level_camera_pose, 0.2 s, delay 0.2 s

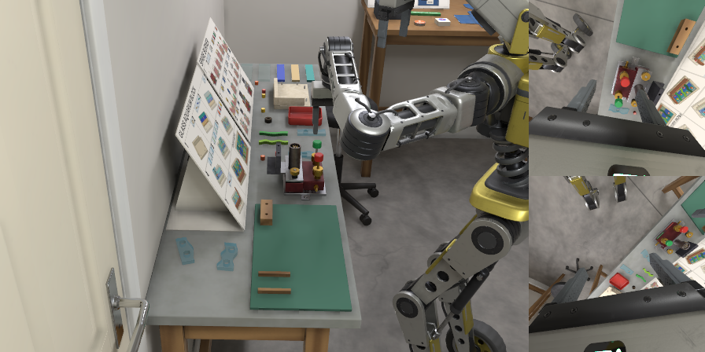R 349 526 1572, 0 100 0, -62 0 -78, 110. L 177 695 1363, 0 100 0, -100 0 1, 70. Camera 889, 1 52 85, 100 -1 0
R587631643500600500438500422110 L544674591500600500400500501070

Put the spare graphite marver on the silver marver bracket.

L545674590501600500400501502070
